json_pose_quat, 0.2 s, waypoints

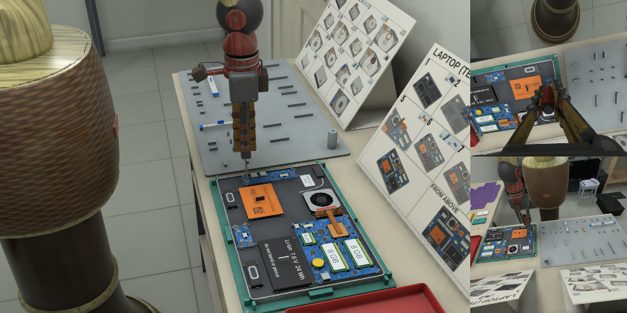R 470 -120 958, 0 0 -100, 5 100 0, 16. Camera 384 -1005 1539, 6 82 -56, 99 -10 -5
{"arm": {"position": [0.470, -0.120, 0.958], "rotation": [0.000, 0.027, 1.000, 0.000], "gripper": 0.016}}

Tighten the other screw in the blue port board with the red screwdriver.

{"arm": {"rotation": [0.003, 0.259, 0.966, 0.003], "gripper": 0.000}}
